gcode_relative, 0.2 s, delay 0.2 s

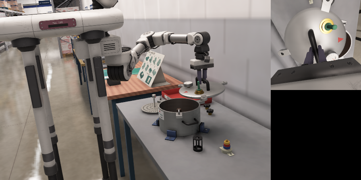R 656 -81 281, -1 0 -100, -100 1 1, 16. Base. Camera -26 -1242 660, 25 92 -29, 95 -29 -9

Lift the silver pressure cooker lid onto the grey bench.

G91 G1 X32.2 Y-28.5 Z-12.3 A0.0 B0.0 C0.0 S0.0
